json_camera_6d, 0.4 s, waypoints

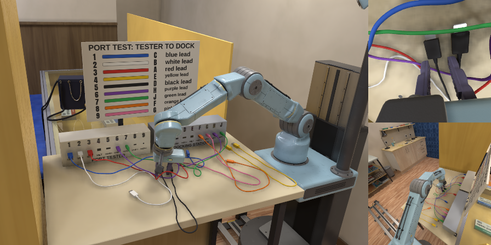R -89 169 1118, -19 83 52, 97 7 24, 28. Base. Camera 599, 5 -93 -38
{"arm": {"position": [-0.089, 0.169, 1.118], "rotation": [-0.166, -0.551, 0.818, 0.967, 0.071, 0.244], "gripper": 0.028}, "base": [0.000, 0.000, 0.000]}

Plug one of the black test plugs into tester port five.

{"arm": {"position": [-0.098, 0.166, 1.135], "rotation": [-0.185, -0.550, 0.814, 0.977, -0.014, 0.212], "gripper": 0.027}, "base": [0.000, 0.000, -0.001]}
